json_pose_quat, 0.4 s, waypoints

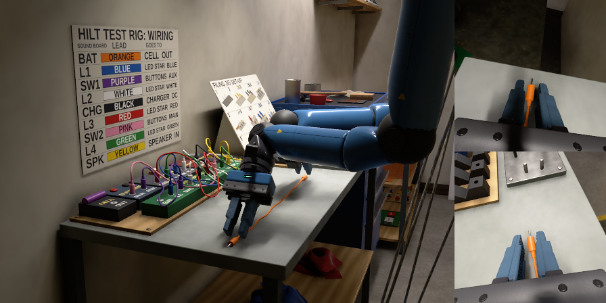R 408 -223 888, -3 -74 -67, -100 4 0, 20. L 406 265 880, 0 74 -67, 100 1 1, 20. Base. Camera 43 1092 1236, 41 -89 -22, -91 -42 -1
{"right": {"position": [0.408, -0.223, 0.888], "rotation": [0.292, 0.636, -0.657, 0.280], "gripper": 0.020}, "left": {"position": [0.406, 0.265, 0.880], "rotation": [0.286, -0.643, -0.650, -0.287], "gripper": 0.020}, "base": [0.000, 0.000, 0.000]}

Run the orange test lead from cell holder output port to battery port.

{"right": {"position": [0.409, -0.223, 0.869], "rotation": [0.298, 0.623, -0.669, 0.274]}, "left": {"position": [0.408, 0.265, 0.866]}}
